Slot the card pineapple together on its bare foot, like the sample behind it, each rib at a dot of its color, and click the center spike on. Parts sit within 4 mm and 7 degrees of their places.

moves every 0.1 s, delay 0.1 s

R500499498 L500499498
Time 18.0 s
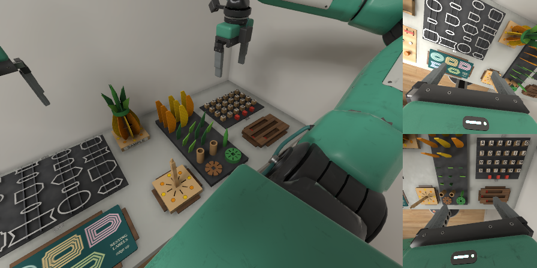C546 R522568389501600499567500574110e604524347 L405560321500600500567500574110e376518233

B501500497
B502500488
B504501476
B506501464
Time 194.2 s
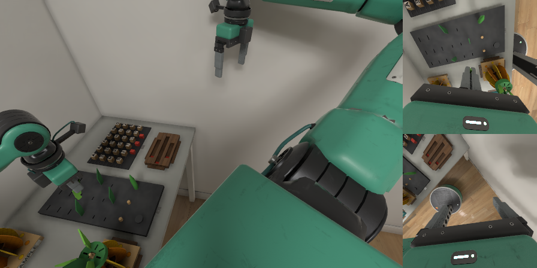C546 R522568389501600499567500574110e604518344 L415616311500600501584501445002e366570232

L541485450499522500500
L541494450499519499500
L539503453499515499500
L530514463499510500500
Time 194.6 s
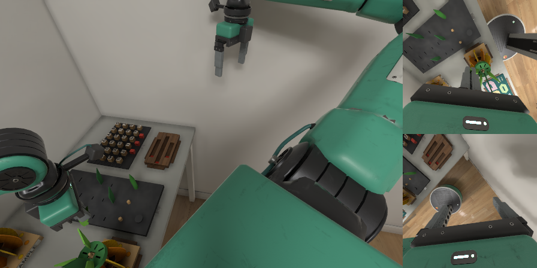C546 R522568389501600499567500574110e603517344 L435609289500600502560501420002e364567229

L520521476
L510518488
L503512495500501499500
L501505498
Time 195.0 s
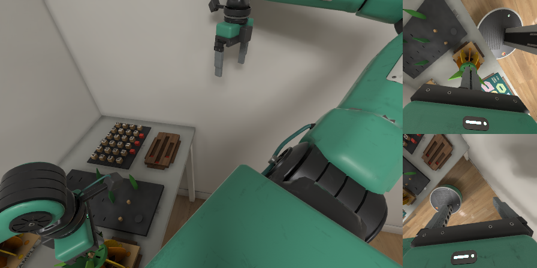C546 R522568389501600499567500574110e603517344 L442616280500600501554500416002e365572229

hold
hold
hold
L499501499
L499502499
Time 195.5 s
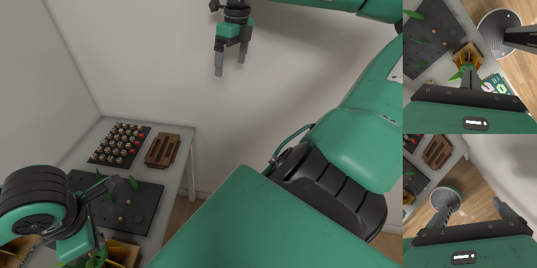C546 R522568389501600499567500574110e603517344 L442617280501600501554500416002e365573229

L499504498
L500505498
L500505498
L500504499
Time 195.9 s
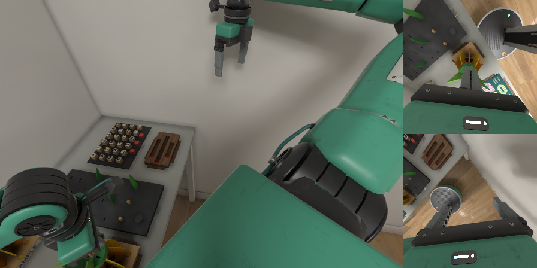C546 R522568389501600499567500574110e603517344 L442619280501600501554500416002e365574228

L500505499
L500505499
L500505499
L500505498
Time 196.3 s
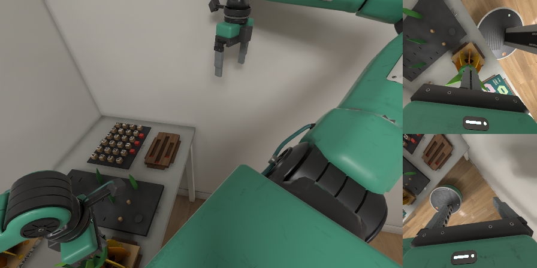C546 R522568389501600499567500574110e603517344 L442621280501600501554500416002e365576228

L500503498
hold
hold
L500500498500500500509
L500499499500500500510
